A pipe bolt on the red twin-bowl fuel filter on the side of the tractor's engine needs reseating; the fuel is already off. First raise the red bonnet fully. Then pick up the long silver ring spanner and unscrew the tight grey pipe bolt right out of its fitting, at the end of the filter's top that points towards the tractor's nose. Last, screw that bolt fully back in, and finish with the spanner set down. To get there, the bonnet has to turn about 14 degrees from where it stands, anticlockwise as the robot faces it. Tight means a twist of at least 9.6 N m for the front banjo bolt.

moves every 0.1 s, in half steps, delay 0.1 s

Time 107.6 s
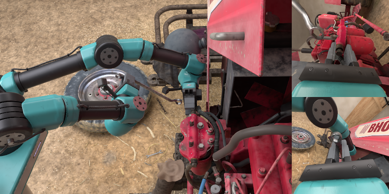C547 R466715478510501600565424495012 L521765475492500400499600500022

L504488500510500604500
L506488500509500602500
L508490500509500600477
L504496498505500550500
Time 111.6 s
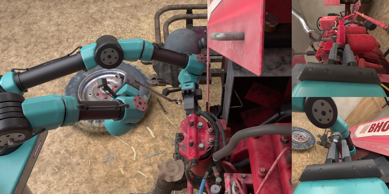C547 R466715478510501600565424495012 L521766475492500400520598499022

L500488500507500598500
L504488500509500602500
L506488500509500600500
L506490500509500602500
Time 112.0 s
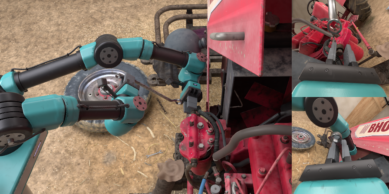C547 R466715478510501600565424495012 L521764475492500400451587504022

L506494500507500578477
L500500498500500504500
L494506500493500434500
L494508500491500404500
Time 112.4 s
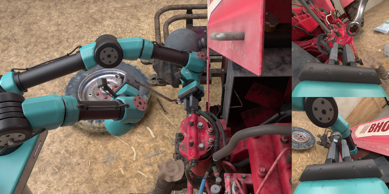C547 R466715478510501600565424495012 L522763475492500400429571506016

L494510500491500398500
L496512500490500396500
L498512500490500394500
L500510500493500426510
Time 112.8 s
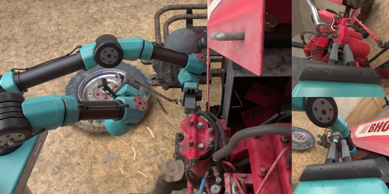C547 R466715478510501600565424495012 L521765475492500400499600500015

L500500500500500508507
L500492500507500574500
L500488500509500600500
L502488498510500604500
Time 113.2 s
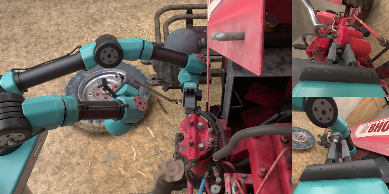C547 R466715478510501600565424495012 L521765475492500400484599501022

L506488498509500602500
L508490500509500600500
L506496500505500564477
L498502500498500486500
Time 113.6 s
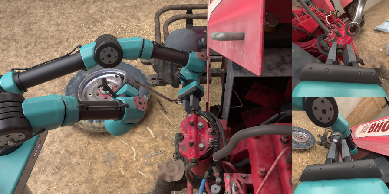C547 R466715478510501600565424495012 L522763475492500400422562507022

L494506500493500426500
L494508500491500400500
L494510500490500396500
L496512500490500396500
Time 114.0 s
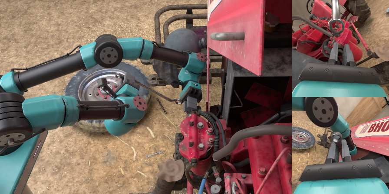C547 R466715478510501600565424495012 L521764475492500400464593503015

L498512500490500396500
L500508500495500442510
L500498500502500524507
L500492500507500582500
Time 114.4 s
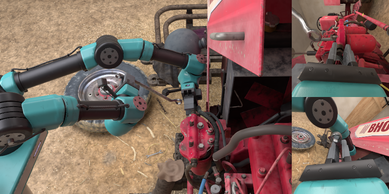C547 R466715478510501600565424495012 L521766475492500400516599499025

L502488500509500602500
L504488500510500604500
L506488500509500602500
L508490498509500602477
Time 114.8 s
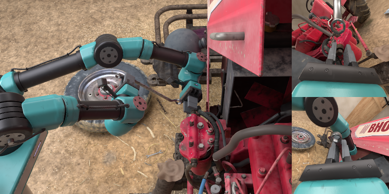C547 R466715478510501600565424495012 L521763475492500400444583505022

L504496498503500550500
L498502498496500468500
L494504500493500428500
L496504500495500450500
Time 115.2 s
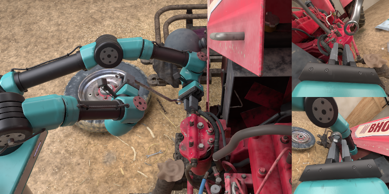C547 R466715478510501600565424495012 L521763475492500400434575505015

L498500498
hold
hold
L496504498495500456500
